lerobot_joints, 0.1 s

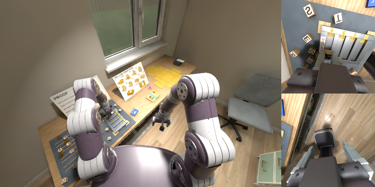R joints -15 17 24 125 0 15 15, 330 -117 179, 0 0 -100, 0 -100 0, 94. L joints 20 42 27 88 -1 22 -60, 436 330 85, -1 0 -100, -64 -77 0, 24. Torso joints 762. Base. Camera 22 7 856, 67 5 -74, 8 -100 0
{"right_j1.pos": -14.9, "right_j2.pos": 16.7, "right_j3.pos": 23.6, "right_j4.pos": 124.9, "right_j5.pos": -0.1, "right_j6.pos": 14.7, "right_j7.pos": 15.0, "right_grip.pos": 100, "left_j1.pos": 20.4, "left_j2.pos": 42.0, "left_j3.pos": 27.3, "left_j4.pos": 88.5, "left_j5.pos": -0.6, "left_j6.pos": 22.5, "left_j7.pos": -59.7, "left_grip.pos": 25, "t1.pos": 762.1, "forward.pos": 0.0, "left.pos": 0.0, "turn_left.pos": 0.0}

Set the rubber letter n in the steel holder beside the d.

{"right_j1.pos": -14.9, "right_j2.pos": 16.8, "right_j3.pos": 23.6, "right_j4.pos": 124.9, "right_j5.pos": -0.1, "right_j6.pos": 14.7, "right_j7.pos": 15.0, "right_grip.pos": 100, "left_j1.pos": 20.5, "left_j2.pos": 42.3, "left_j3.pos": 27.5, "left_j4.pos": 88.4, "left_j5.pos": -0.4, "left_j6.pos": 21.9, "left_j7.pos": -59.9, "left_grip.pos": 13, "t1.pos": 762.1, "forward.pos": -0.1, "left.pos": 0.0, "turn_left.pos": 0.0}
